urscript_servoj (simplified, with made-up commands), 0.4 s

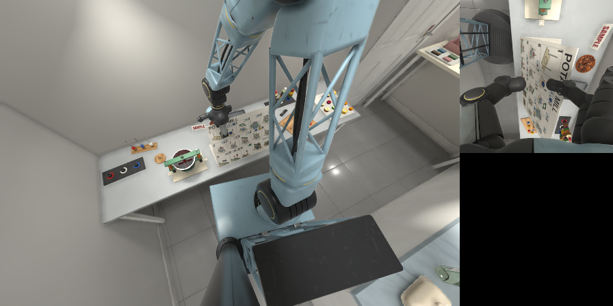R joints -11 16 7 134 -2 31 9, 482 134 307, -1 1 -100, 98 19 -1, 34, tips 0 -30 158, 30 123 159, 0 28 160, -30 125 157. Torso joints 701. Base. Camera 2 189 982, 44 -10 -89, -22 -97 0
servoj([-0.1974, 0.2739, 0.1155, 2.3418, -0.0426, 0.5370, 0.1497])
rq_move(197)
set_thumb([0.000, -0.030, 0.158])
set_index([0.030, 0.123, 0.159])
set_middle([0.000, 0.028, 0.160])
set_ring([-0.030, 0.125, 0.157])
set_torso([0.701])
set_base([0.000, 0.000, 0.0000])

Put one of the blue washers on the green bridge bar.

servoj([-0.0027, 0.2625, 0.0689, 2.3531, -0.0346, 0.5377, -0.0958])
set_index([0.030, 0.125, 0.157])
set_base([0.000, 0.000, 0.0003])
